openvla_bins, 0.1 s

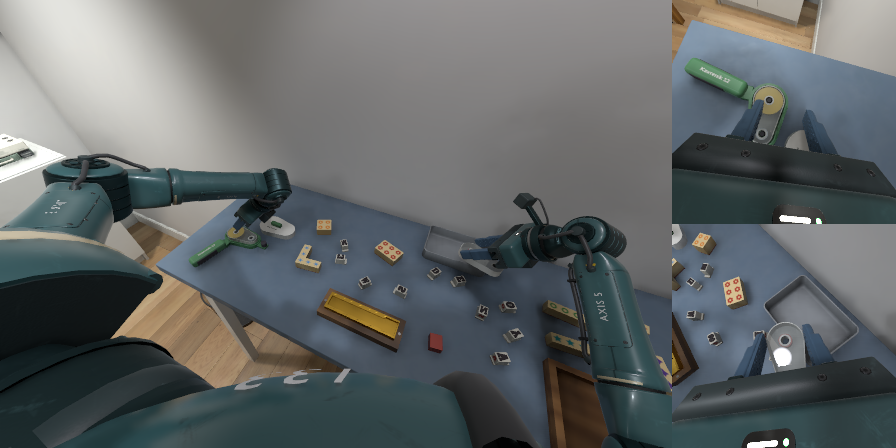R 325 57 588, -40 16 90, 80 -42 43, 51. L -259 -14 717, -59 35 72, 43 -62 65, 56. Base. Camera 1399, 0 -72 -69

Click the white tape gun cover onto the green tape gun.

128 128 128 128 128 128 95 143 125 130 128 130 128 83 128 128 128
